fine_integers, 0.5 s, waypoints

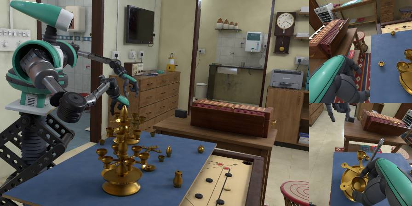R 389 42 198, -21 29 -93, 82 57 0, 21, tips 15 23 124, 15 72 125, 7 45 62, -10 42 56, -22 42 51. L 460 303 253, 0 -36 -93, -100 0 -1, 28, tips 15 -17 124, 15 -77 125, 6 -43 74, -10 -40 66, -21 -39 59. Base. Camera 458 -1562 581, 8 98 -20, 100 -7 6
38910,4243,19805,-12994,-24873,-2373,2083,1475,2266,12396,1452,7220,12483,663,4478,6239,-987,4207,5590,-2182,4181,5076,45959,30312,25349,20156,-20279,3836,2842,1478,-1667,12443,1498,-7685,12543,646,-4332,7385,-968,-4048,6582,-2121,-3869,5926,0,0,0

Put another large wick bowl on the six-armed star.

38581,4817,19209,-12966,-24869,-2446,581,1600,3640,12105,1689,5894,12214,661,4480,6230,-943,4090,5694,-2146,4183,5063,45923,30328,25361,20161,-20292,3904,2865,1487,-1648,12443,1489,-7622,12540,647,-4357,7363,-973,-4067,6573,-2099,-3860,5920,-8,5,-1
